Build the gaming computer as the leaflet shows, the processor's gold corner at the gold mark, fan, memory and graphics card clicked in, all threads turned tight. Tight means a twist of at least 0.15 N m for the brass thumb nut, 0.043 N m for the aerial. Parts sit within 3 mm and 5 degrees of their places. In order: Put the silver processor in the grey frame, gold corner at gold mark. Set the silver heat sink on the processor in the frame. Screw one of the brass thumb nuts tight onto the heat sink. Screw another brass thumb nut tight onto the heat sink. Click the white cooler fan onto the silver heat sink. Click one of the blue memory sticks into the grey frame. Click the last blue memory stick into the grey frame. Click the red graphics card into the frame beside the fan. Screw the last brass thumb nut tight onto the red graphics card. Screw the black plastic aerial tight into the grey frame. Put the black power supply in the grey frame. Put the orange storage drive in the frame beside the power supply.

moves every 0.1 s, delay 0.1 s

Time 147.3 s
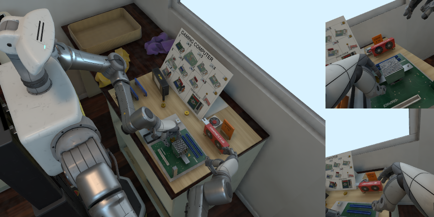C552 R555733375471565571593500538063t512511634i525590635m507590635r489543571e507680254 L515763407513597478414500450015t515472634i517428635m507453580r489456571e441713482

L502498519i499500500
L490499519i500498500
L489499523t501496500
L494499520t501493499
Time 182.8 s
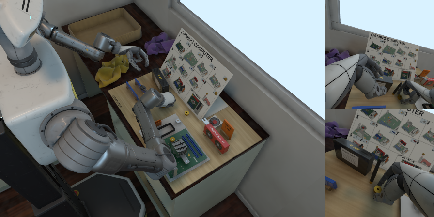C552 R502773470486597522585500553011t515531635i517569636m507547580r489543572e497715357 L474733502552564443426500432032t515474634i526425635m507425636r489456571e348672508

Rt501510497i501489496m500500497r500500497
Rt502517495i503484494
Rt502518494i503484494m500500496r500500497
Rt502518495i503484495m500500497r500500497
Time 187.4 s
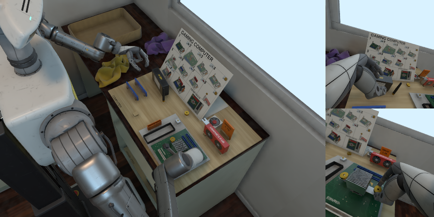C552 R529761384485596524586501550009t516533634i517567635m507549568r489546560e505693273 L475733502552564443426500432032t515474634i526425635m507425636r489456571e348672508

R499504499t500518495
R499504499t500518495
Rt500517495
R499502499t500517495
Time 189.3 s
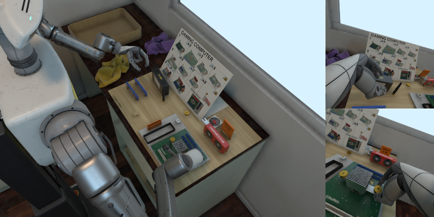C552 R529763384485596524586501550015t515529634i517571635m507549568r489546560e504694273 L475733502552564443426500432032t515474634i526425635m507425636r489456571e348672508

Rm500499506r500499505
Ri499500500m500499506r500497507
Ri500501500m500500505r500498507
Rm499501504r500499506
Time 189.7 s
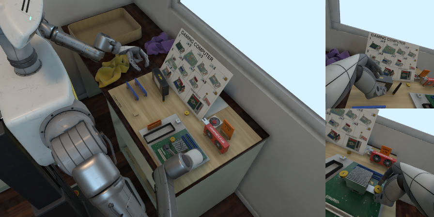C552 R529763384485596524586501550016t515528634i516572635m507548573r489544566e504694273 L475733502552564443426500432032t515474634i526425635m507425636r489456571e348672508

Rm499501504
Rm500500502
R492500502500500499500m500500502
R480500507499500498500m500500502
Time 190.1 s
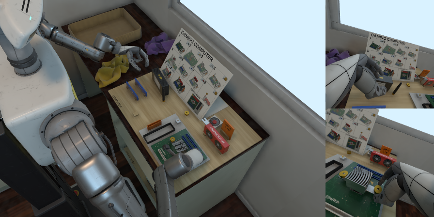C552 R529763384485596524586501550016t515528634i517574635m507548577r489543571e504695273 L475733502552564443426500432032t515474634i526425635m507425636r489456571e348672508

R481500504498500498500m500500502
R497500494
R509500484m500499501
R510501478i499498500m500499501
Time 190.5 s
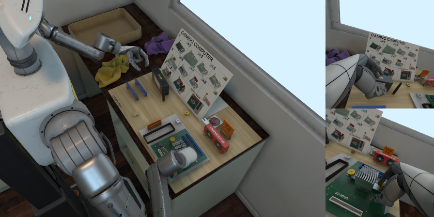C552 R524763384487597523586499551017t515528634i517576636m507548579r489543571e502696272 L474733502552564443426500432032t515474634i526425635m507425636r489456571e348672508

R514501482i498493499
R523500499i499490499e515492506
R521499513i500493499
R503499517i500499500
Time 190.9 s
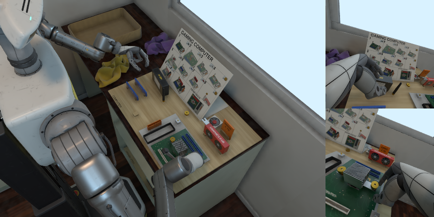C552 R532763381487597523586500551015t515528634i516572636m507547580r489543571e506693273 L474733502552564443426500432032t515474634i526425635m507425636r489456571e348672508

R490499518i500501500
R489498522t501505499
R487498514t501508499i500501500
R476499497t502510499e489506496
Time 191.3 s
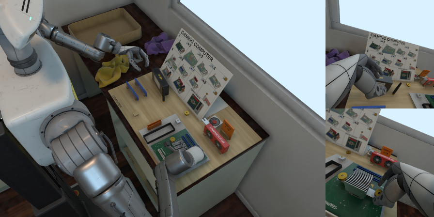C552 R530763389487597522586500551020t514523635i516572636m507547580r489543571e505698278 L474733502552564443426500433032t515474634i526425635m507425636r489456571e348672508

R478500484t501504499e488499486
R496500481t500499500e495492485
R509500480e501487487
R511500477
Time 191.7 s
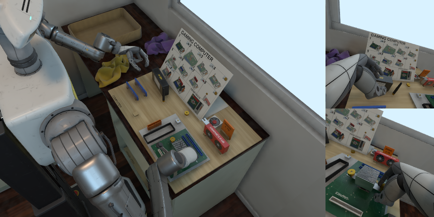C552 R525763384487597523586499551016t515530634i517576636m507547580r489543571e503695273 L474733502552564443426500432032t515474634i526425635m507425636r489456571e347672508

R514500483i499494499
R522500500i500491498
R520499513i500494499
R503499517i500499500
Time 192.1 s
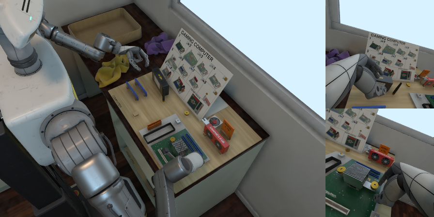C552 R532763381487597523586500551015t515528634i516572635m507547580r489543571e506693273 L474733502552564443426500432032t515474634i526425635m507425636r489456571e348672508

R490499518
R489499522i500501500e503513518
R486499514t501508499
R476499497t502509499
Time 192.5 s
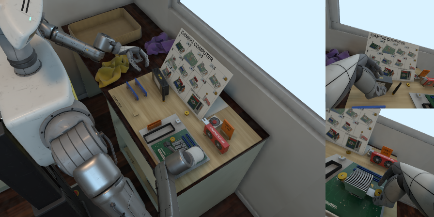C552 R530763389487597522586500551021t514523635i516573635m507547580r489543571e506697278 L474733502552564443426500433032t515474634i526425635m507425636r489456571e348672508

R479499485
R496499481t500500499
R508500480t500498500
R510501478
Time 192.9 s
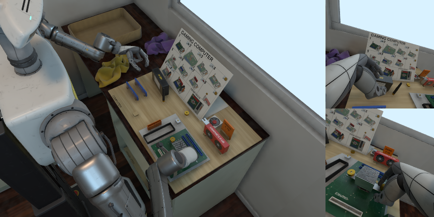C552 R525763384487597523586499551016t515530634i517576636m507547580r489543571e502696273 L474733502552564443426500432032t515474634i526425635m507425636r489456571e347672508

R514501483i499493499e506486491
R523500500i500490499e515492506
R520499513e516500516
R503499517i500499500
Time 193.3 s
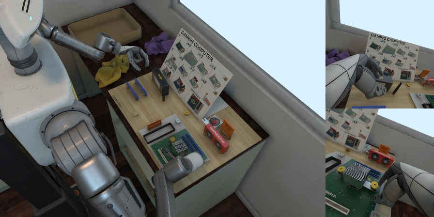C552 R532763381487597523586500551015t515528634i516572635m507547580r489543571e506692273 L474733502552564443426500432032t515474634i526425635m507425636r489456571e348672508

R490499518i500501500
R488498522t501505500
R486498514t502508499i500501500
R476499497t502510499
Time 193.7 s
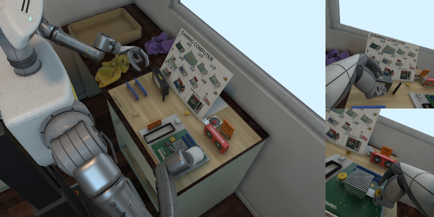C552 R530763389487597522586500551020t514524635i516572635m507547580r489543571e506697278 L474733502552564443426500433032t515474634i526425635m507425636r489456571e348672508

R479500484t501504499
R496500481t500499500e496491486
R508500481e503486487
R510500478e502485485
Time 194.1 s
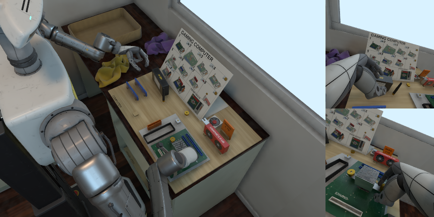C552 R525763384487597523586499551016t515529634i517576636m507547580r489543571e503695273 L474733502552564443426500432032t515474634i526425635m507425636r489456571e347672508

R514500483i499493499e504488490
R523500500i500490498e512494506
R520499513i500494499e515501516
R503499517i500499500e508507516
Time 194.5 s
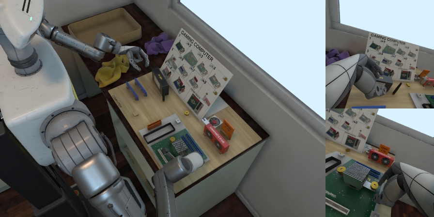C552 R533763381487597523586500551015t515528634i516572635m507547580r489543571e506692273 L474733502552564443426500432032t515474634i526425635m507425636r489456571e348672508

R490499518i500501500
R489498522
R493499519t502508499
R498499510t502510499
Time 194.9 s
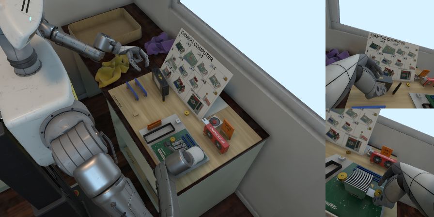C552 R530763389487597522586500551021t514523635i517572635m507547580r489543571e507697279 L474733502552564443426500433032t515474634i526425635m507425636r489456571e348672508

Rt501507499
Rt500501500
Rt500499500
Rt500498500
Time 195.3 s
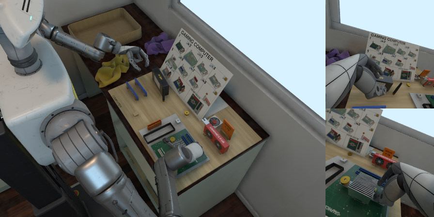C552 R530763391487597522586500550013t515530634i517572635m507547580r489543571e507697279 L475733502552564443426500432032t515474634i526425635m507425636r489456571e348672508

hold
R492500495
R478500486t500499501
R479499481500501500500
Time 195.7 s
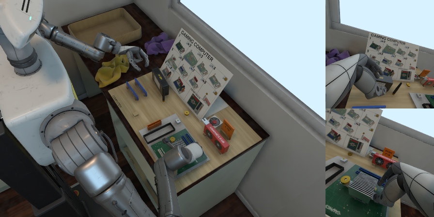C552 R528763389487597522586500550015t515529634i517572635m507547580r489543571e504698277 L475733502552564443426500432032t515474634i526425635m507425636r489456571e348672508

R496499481e496491486
R508500481e504485487
R511501478i499499500
R515501483i498493499
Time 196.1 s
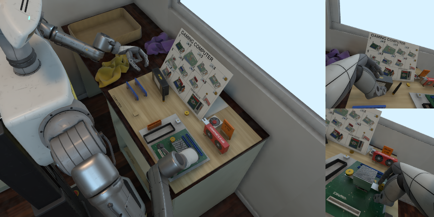C552 R526763382488597523587500550019t515528635i517580636m507547580r489543571e503693271 L474733503552564443426500432032t515474634i526425635m507425636r489456571e348672508

R523500499i499490499
R519499513
R503499518i500499500
R491499518500500500500i500501500
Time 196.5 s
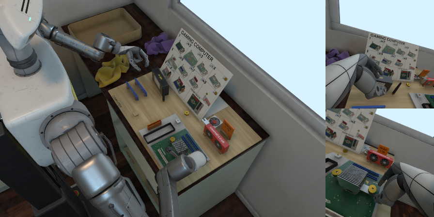C552 R533763383487597522587500550017t514526635i516571635m507547580r489543571e506693274 L475733502552564443426500433032t515474634i526425635m507425636r489456571e348672508

R489499521t501505499
R486499514t501509498i500501500
R476499497t502510498e491505496
R478499484t501504499
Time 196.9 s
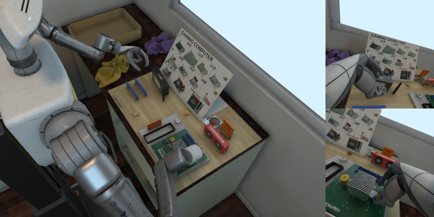C552 R528763389487597522587500550015t515528634i516573635m507547580r489543571e505697277 L474733502552564443426500432032t515474634i526425635m507425636r489456571e348672508

R496499481t500499500
R509500481
R511501478
R514501483i499493499
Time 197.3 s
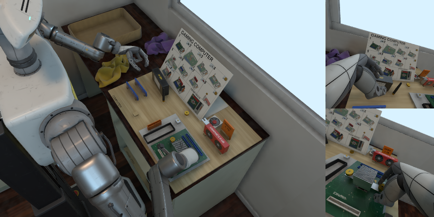C552 R526763382487597523586500550018t515529634i517580636m507547580r489543571e503693271 L474733503552564443426500432032t515474634i526425635m507425636r489456571e348672508

R522500499i500491498
R520499513i500494499
R503499518i500499500e510506516
R491499518i500501500
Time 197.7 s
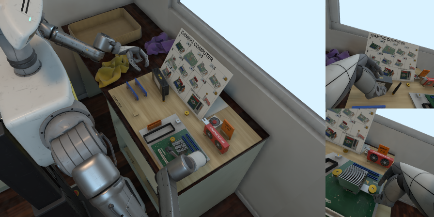C552 R533764383487597522587500550016t515527634i516572635m507547580r489543571e507693274 L475733502552564443426500433032t515474634i526425635m507425636r489456571e348672508

R489498522i500501500
R486499514t501508499
R476499498t502509499
R478499484
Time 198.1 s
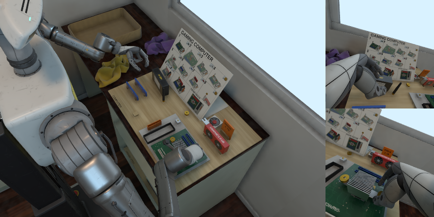C552 R528763389487597522587500550016t515528634i516573635m507547580r489543571e505697277 L474733502552564443426500432032t515474634i526425635m507425636r489456571e348672508

R495499481t500500501
R509500480e503485487
R511501478t500498500
R515501483i499493499
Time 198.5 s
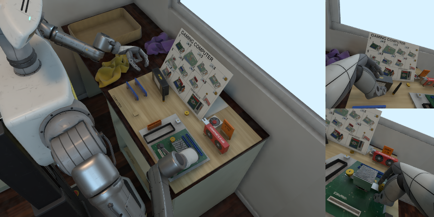C552 R526763382487597523586500550018t515529635i517580636m507547580r489543571e503693271 L474733503552564443426500432032t515474634i526425635m507425636r489456571e348672508

R523500500i500490499
R519499513
R502499517i500499500
R490499518i500501500
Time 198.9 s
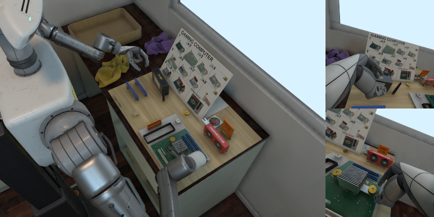C552 R533763383487597522587500550017t515526634i516571635m507547580r489543571e507693274 L475733502552564443426500433032t515474634i526425635m507425636r489456571e348672508

R489498522t501505500
R486499514i500501500e500510512
R477499497t502509499e491505496
R479499484t501504499e488499486
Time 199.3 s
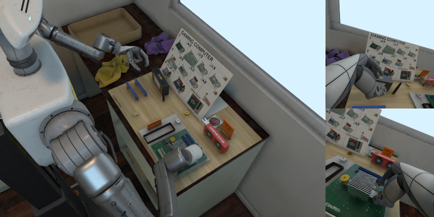C552 R527763389487597522587500550016t515528634i517572635m507547580r489543571e505697277 L474733502552564443426500432032t515474634i526425635m507425636r489456571e348672508

R496499481t500500499
R508500481t500498500
R510501478
R514501483i499493499
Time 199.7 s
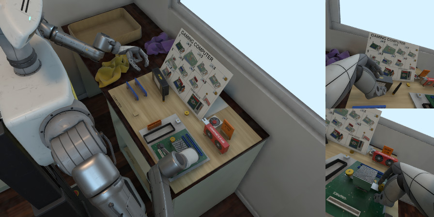C552 R526763382487597523586500550018t515529634i517580636m507547580r489543571e503693271 L474733502552564443426500432032t515474634i526425635m507425636r489456571e348672508

R523500499i499490499
R520499513i500493499
R503499518i500499500e510506516
R490499518i500501500
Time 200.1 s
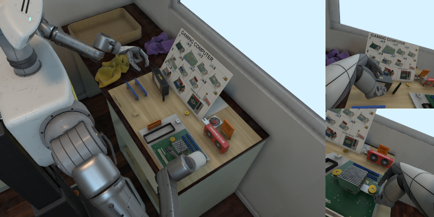C552 R533764383487597522587500550016t515526634i516571635m507547580r489543571e507693274 L475733502552564443426500433032t515474634i526425635m507425636r489456571e348672508

R489498522t501505500i500502500
R494498519t501508500
R498499510t502509499
Rt501506499
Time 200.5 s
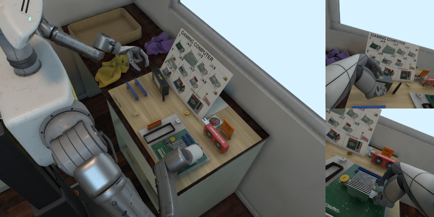C552 R530763390487597522587500550016t515528635i516573635m507547580r489543571e508697279 L474733502552564443426500432032t515474634i526425635m507425636r489456571e348672508

Rt500501500
Rt500498500
hold
hold
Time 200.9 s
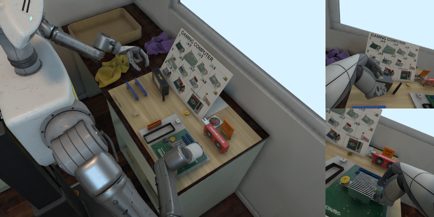C552 R530763390487597523587500550014t515530634i516573635m507547580r489543571e508697279 L474733502552564443426500432032t515474634i526425635m507425636r489456571e348672508

R487499492
R477499484
R488500481
R505500481e501487488
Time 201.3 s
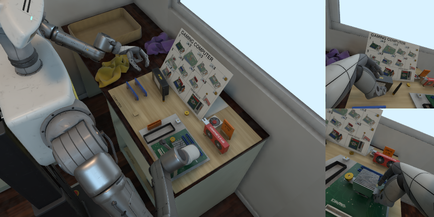C552 R524763387487597523587500550015t515529634i516573635m507547580r489543571e503697275 L475733502552564443426500433032t515474634i526425635m507425636r489456571e348672508

R511500481500499500500
R511500479
R517500491i499494499
R522499507i500494499
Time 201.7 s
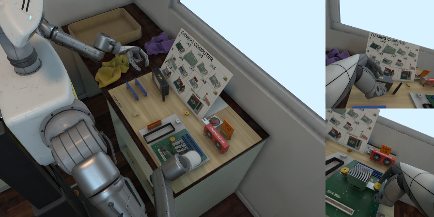C552 R529763379487597522586500551016t515529634i516575636m507547580r489543571e505691270 L475733502552564443426500433032t515474634i526425635m507425636r489456571e348672508

R510499516i500498500
R494499517i500500501
R488499519i500501500
R488499521t501506500e503513517
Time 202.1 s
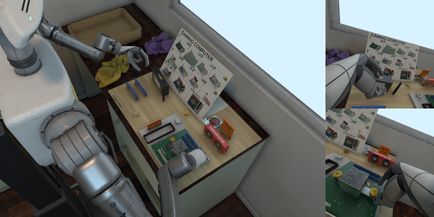C552 R531763385487597522586500551022t514522635i516573636m507547580r489543571e507694276 L475733502552564443426500433032t515474634i526425635m507425636r489456571e348672508

R483499508t502509499e497508506
R478499492t502509499e489503492
R488499482t500502500e490496485
R504499481t500499500e498490487
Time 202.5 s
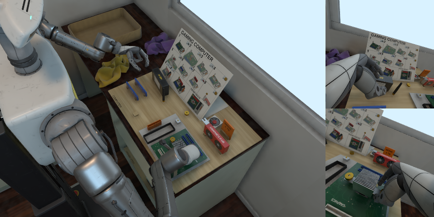C552 R524763387487597522586500551013t515531634i516573635m507547580r489543571e504696275 L475733503552564443426500433032t515474634i526425635m507425636r489456571e348672508

R510500480t500498500e501487487
R510501479t500498500i500497500e501486486
R516500492i500494499e507491498
R522499507i500493499e514497511
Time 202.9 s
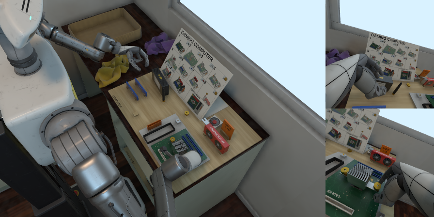C552 R529763379487597522586500551016t515529634i516575636m507547580r489543571e505691271 L475733502552564443426500432032t515474634i526425635m507425636r489456571e348672508

R511499515i500498500e511505516
R494499517i499500500e503511514
R488498520i500501500e500514516
R489498520t501506499e501513517
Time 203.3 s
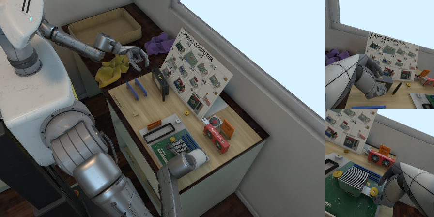C552 R531763385487597522586500551021t514522635i516572635m507547580r489543571e508694276 L475733502552564443426500433032t515474634i526425635m507425636r489456571e348672508

R483499507t502509499e494509505
R477500491t502509499e487504491
R488500482t500502500e491497486
R505499481t500499500e499490487
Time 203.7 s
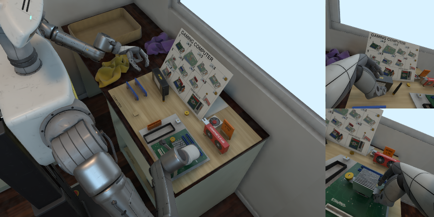C552 R524763387487597522586500551013t515531634i517573635m507547580r489543571e504696275 L475733502552564443426500433032t515474634i526425635m507425636r489456571e348672508

R511499480e501486487
R510501479e500486487
R516500492t500499500i500494499e506492498
R522499508i500494499e514498511
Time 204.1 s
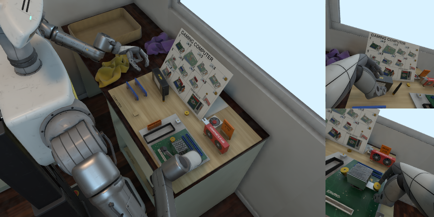C552 R529764379487597522586500551016t515529634i516575636m507547580r489543571e505691271 L475733502552564443426500432032t515474634i526425635m507425636r489456571e348672508

R511499516i500499500e511504516
R494500517e503510514
R487498519e500514516
R488498520t501507499e501514517
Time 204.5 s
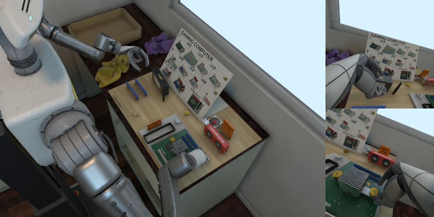C552 R531764385487597522586500551022t514521635i517573635m507547580r489543571e508694276 L475733502552564443426500433032t515474634i526425635m507425636r489456571e348672508

R483499508t502509499e495510506
R477499491t501509499e488504492
R488499482t500502500e491496485
R505499481t500499500e499489487
